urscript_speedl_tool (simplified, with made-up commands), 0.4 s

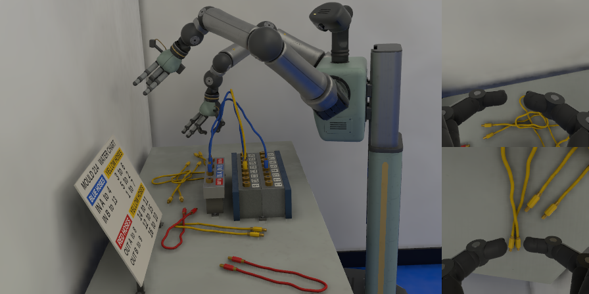R -81 594 2103, -13 99 9, -89 -8 -45, 17, tips 0 -18 129, 23 103 129, 0 16 130, -23 103 129. L -260 324 1823, -68 71 20, 28 0 96, 17, tips 0 18 129, 23 -100 131, 0 -16 130, -23 -100 131. Base. Camera 726, -2 30 95, 100 5 0

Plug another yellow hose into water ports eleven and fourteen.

right: speedl(in_tool([0.018, -0.005, 0.107, 0.06, 0.06, 0.00]), a=5)
right: rq_move(220)
right: set_thumb([0.000, 0.000, 0.000])
right: set_index([0.000, 0.000, 0.000])
right: set_middle([0.000, 0.000, 0.000])
right: set_ring([0.000, 0.000, 0.000])
left: speedl(in_tool([0.000, 0.000, 0.000, 0.00, 0.00, 0.00]), a=5)
left: rq_move(220)
left: set_thumb([0.000, 0.000, 0.000])
left: set_index([0.000, 0.000, 0.000])
left: set_middle([0.000, 0.000, 0.000])
left: set_ring([0.000, 0.000, 0.000])
set_base([0.000, 0.000, 0.000])
